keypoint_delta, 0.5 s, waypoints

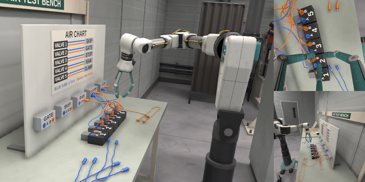R -63 394 1346, -12 98 14, 52 18 -84, 26, tips 0 -19 200, 17 10 199, -17 10 199. Base. Camera 607, 2 26 97, 100 -7 0

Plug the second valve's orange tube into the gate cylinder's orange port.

R502525562570507501484500485t500500500i500500501m500500500 B500500500
